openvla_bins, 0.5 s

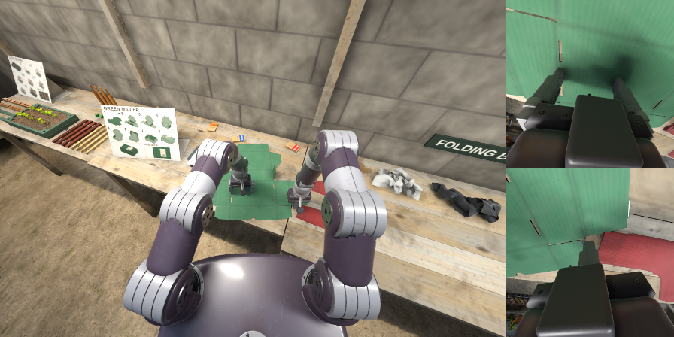R 205 178 882, 0 61 80, 100 0 0, 0. L -57 119 950, 0 62 78, 100 -1 0, 94. Base. Head 0 51. Camera 1652, 0 -62 -78

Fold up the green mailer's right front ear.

130 133 126 127 128 129 0 128 128 128 128 128 128 255 128 128 128 128 128
